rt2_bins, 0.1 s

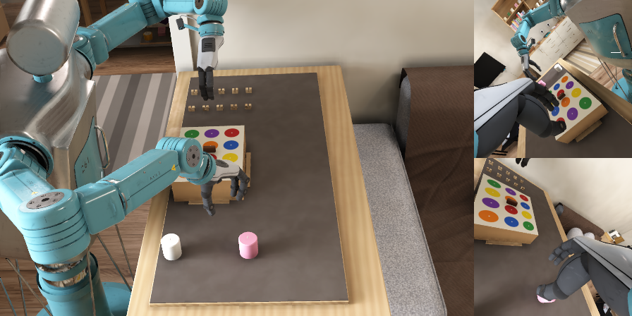R 487 -166 129, 1 -1 -100, 71 70 0, 55, tips 15 12 124, 24 82 125, 6 82 125. L 436 200 181, 1 -8 -100, -1 100 -8, 32, tips 15 -23 124, 23 -70 126, 7 -70 125. Base. Camera 600 -1106 997, -6 78 -62, 100 3 -6

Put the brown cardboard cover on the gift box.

0 128 128 128 128 128 128 108 128 128 128 128 128 128 128 128 128 128 137 125 128 128 128 170 128 128 128 128 128 128 128 128 128 128 128 128
